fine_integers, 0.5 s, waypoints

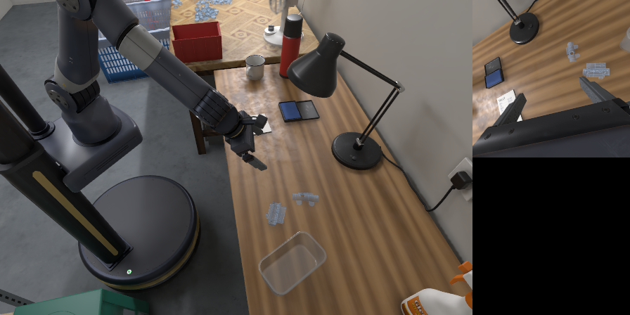R 270 -529 907, 44 -34 -83, -77 -63 -15, 110. Camera -181 -812 1520, 49 40 -77, 60 -80 -3
27040,-52909,90729,25934,-12994,8641,11000

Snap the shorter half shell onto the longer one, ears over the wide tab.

28301,-66944,80853,24979,-14492,5364,11000
